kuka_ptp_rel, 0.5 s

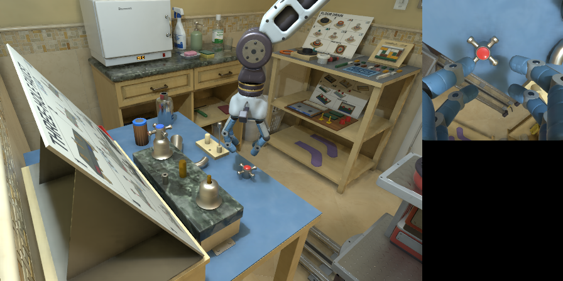R joints 48 28 111 0 41 3, 623 -378 91, 0 0 -100, 63 -78 0, 37, tips 18 -26 146, 18 26 147, -18 26 146, -18 -26 147. Torso joints 404. Base. Camera 1054 41 467, -52 -68 -52, -81 59 3

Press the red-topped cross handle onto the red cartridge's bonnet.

PTP_REL {A1 0.39, A2 1.03, A3 2.82, A4 0.04, A5 -3.90, A6 0.31}
GRIP(36.5)
